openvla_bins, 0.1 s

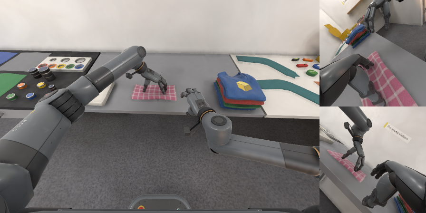R 124 -10 599, -12 10 99, -18 -98 8, 68, tips 17 4 124, 27 88 125, 6 89 125, -16 89 121. L -31 -89 724, 1 64 77, -100 -3 4, 96, tips 16 11 122, 29 -103 125, 6 -105 125, -18 -105 121. Base. Head 0 50. Camera 1294, 0 -64 -77

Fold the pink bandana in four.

128 128 128 128 128 128 181 128 128 128 128 128 128 128 128 128 128 128 128 128 128 129 128 128 128 255 128 128 128 128 128 128 128 128 128 128 128 128 128 128 128 128 128
